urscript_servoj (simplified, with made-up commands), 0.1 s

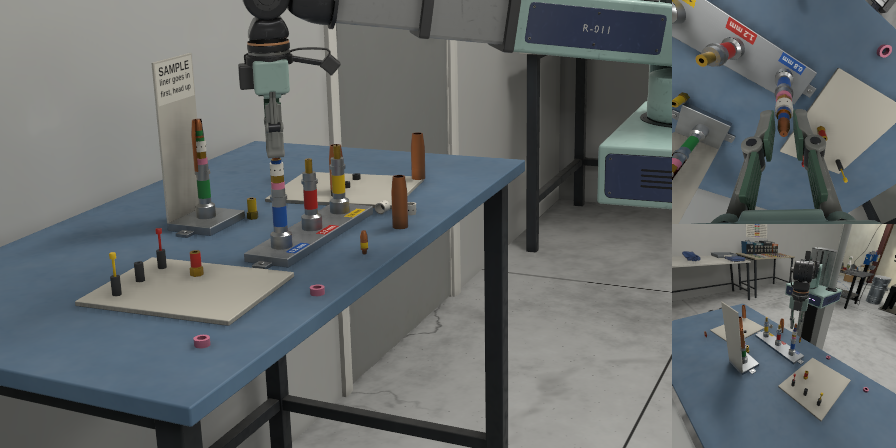R joints -33 99 108 109 0 -99 1, 609 367 1018, 0 0 -100, -54 84 0, 19. Torso joints 651. Camera -205 1782 1388, 43 -85 -29, -90 -44 -5
servoj([-0.5810, 1.7252, 0.108, 0.109, -0.0026, -1.7241, 0.0160])
rq_move(205)
set_torso([0.651])

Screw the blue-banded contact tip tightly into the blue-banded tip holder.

servoj([-0.5814, 1.7251, 0.108, 0.109, -0.0036, -1.7247, -0.0130])
